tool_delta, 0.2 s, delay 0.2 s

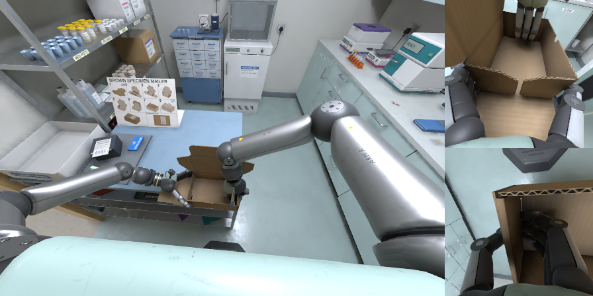R 71 684 260, 17 99 -2, -98 17 9, 4, tips 0 -12 142, 23 9 143, 0 9 143, -23 9 143. L -138 672 288, 92 39 -7, -5 -6 -100, 126, tips 0 87 138, 23 -82 142, 0 -81 143, -23 -81 143. Base. Head 5 52. Camera 1549, 0 79 62, 100 0 0

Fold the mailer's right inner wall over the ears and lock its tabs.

R501500516501501500496t500522488i500490497m500491497r500490496 L500499500500500500500t500499501i500500500m500500501r500501501 B500500500 E499500
